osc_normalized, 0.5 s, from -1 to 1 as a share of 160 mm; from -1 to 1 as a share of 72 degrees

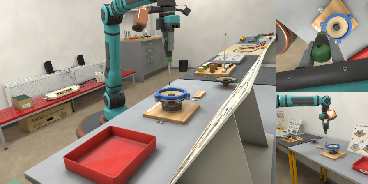R 732 -59 263, 0 0 -100, 98 -19 0, 31. Camera 1368 -647 346, -80 53 -30, 57 82 -8

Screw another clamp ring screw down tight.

[0.000, 0.001, -0.003, -0.003, -0.004, 0.809, 0.59]
